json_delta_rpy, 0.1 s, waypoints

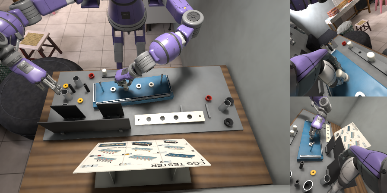R 593 -317 233, 0 0 -100, 53 85 0, 96, tips 15 -12 123, 23 106 124, 6 106 125, -10 40 66. L 513 -9 101, 1 0 -100, 18 98 0, 18, tips 14 -30 124, 23 -63 125, 6 -62 125, -10 -43 56. Base. Camera 989 58 797, -49 4 -87, 6 100 1

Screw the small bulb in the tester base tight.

{"right": {"position": {"x": -0.5, "y": 0.7, "z": 0.5}, "rotation": {"roll": 0.2, "pitch": -0.3, "yaw": -0.2}, "thumb": {"thumb_x": -0.1, "thumb_y": 0.3, "thumb_z": 0.1}, "index": {"index_x": -0.2, "index_y": 0.1, "index_z": 0.0}, "middle": {"middle_x": -0.2, "middle_y": 0.0, "middle_z": 0.0}, "ring": {"ring_x": 0.0, "ring_y": 0.0, "ring_z": -0.1}}, "left": {"position": {"x": -2.1, "y": -0.6, "z": 1.0}, "rotation": {"roll": 0.3, "pitch": 0.0, "yaw": -37.2}, "grip": 0.03, "thumb": {"thumb_x": 1.2, "thumb_y": -9.3, "thumb_z": -2.3}, "index": {"index_x": -0.7, "index_y": 5.2, "index_z": -1.4}, "middle": {"middle_x": 0.1, "middle_y": 5.8, "middle_z": -2.3}, "ring": {"ring_x": 0.0, "ring_y": 0.0, "ring_z": -0.1}}, "base": {"forward": 0.2, "left": 0.1, "turn_left": 0.0}}
